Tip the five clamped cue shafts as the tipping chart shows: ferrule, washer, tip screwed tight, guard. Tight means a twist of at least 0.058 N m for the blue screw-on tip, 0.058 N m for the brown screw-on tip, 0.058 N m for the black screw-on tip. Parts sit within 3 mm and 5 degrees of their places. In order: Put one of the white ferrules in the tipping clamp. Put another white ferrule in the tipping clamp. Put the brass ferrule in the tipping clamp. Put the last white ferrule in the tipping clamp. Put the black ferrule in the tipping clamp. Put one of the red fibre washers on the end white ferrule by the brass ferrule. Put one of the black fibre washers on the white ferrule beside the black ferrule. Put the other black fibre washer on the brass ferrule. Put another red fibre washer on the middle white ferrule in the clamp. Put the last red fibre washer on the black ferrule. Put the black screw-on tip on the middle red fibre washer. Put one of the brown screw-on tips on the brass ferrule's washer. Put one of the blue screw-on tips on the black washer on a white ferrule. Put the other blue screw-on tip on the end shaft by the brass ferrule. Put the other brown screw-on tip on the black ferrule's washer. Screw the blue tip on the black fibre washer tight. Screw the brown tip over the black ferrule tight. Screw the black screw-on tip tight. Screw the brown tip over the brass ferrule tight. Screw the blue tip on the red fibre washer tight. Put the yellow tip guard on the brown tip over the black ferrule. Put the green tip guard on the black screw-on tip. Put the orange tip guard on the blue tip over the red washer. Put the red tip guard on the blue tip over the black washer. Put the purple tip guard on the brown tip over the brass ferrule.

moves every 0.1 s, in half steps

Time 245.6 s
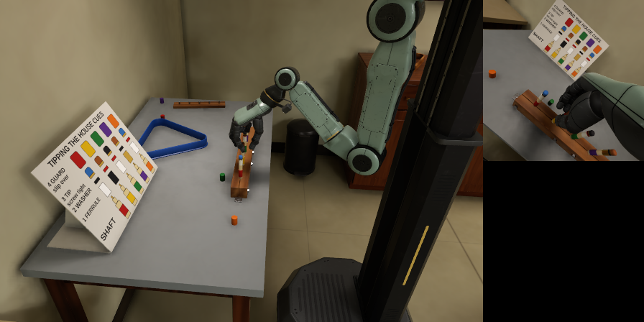C534 R506662509500600500400500495014t520540649i530572650m509576651r487549580e597652478

R499502563t499500500
R499502563m498490496
R482500539i499496499m499495498
R463500503i499491498m500499500
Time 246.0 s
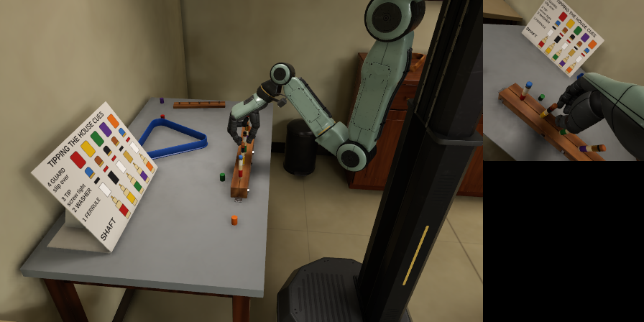C534 R503662520500600500400500496012t519540649i531573650m508571649r487549580e591652483

R469498455i500497499m500501500
R492500423i500499500
R525500439t503501500i500501500m500501500
R543498475t510508499
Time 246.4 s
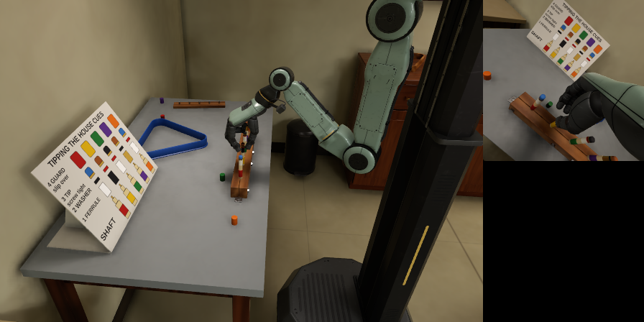C534 R504662508500600501400500496013t518539649i531572650m508572649r487549580e595652480

R530500517t503502499
R506502546t501500500
R499502563t499499500
R500500562m499490497
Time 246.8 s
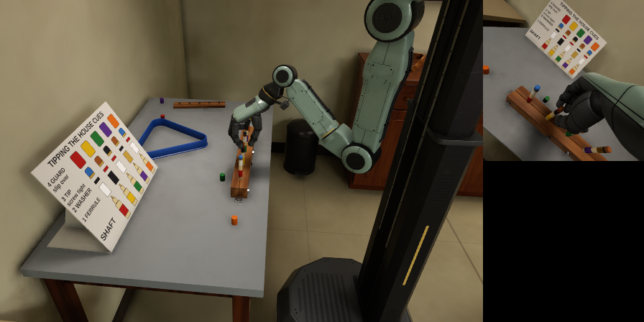C534 R505662516500600500400500495017t520540648i533579651m508574650r487549580e594652480

R480498537
R462500505i498491498m500499500
R470500456
R494500424i500499500m500501500
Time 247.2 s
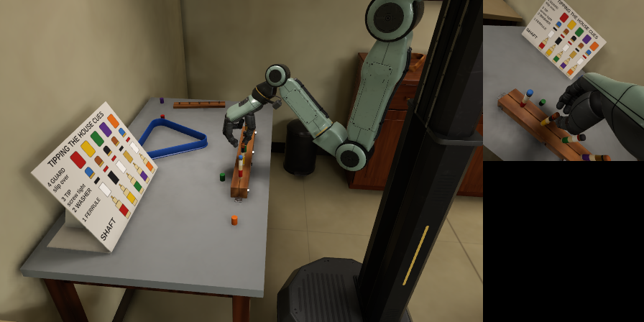C534 R500662514501600500400501496016t512536648i531571649m508571650r487549580e590652483

R526498437i500501500m500501500
R543498472t509508499
R530500517t502503500
R508502547
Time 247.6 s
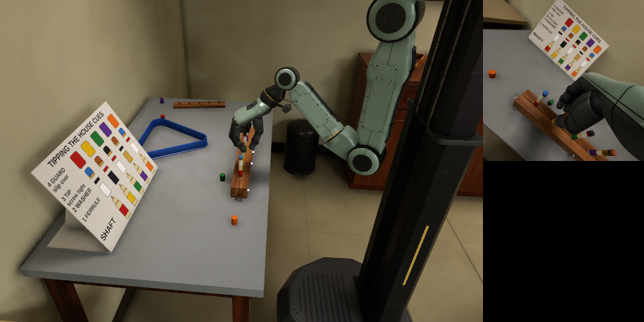C534 R506662510500600500400500495016t520540648i531572650m510580652r487549580e597652478

R499502563
R499502563t499500500m498489497
R481500540
R462498505i498491498m500499500
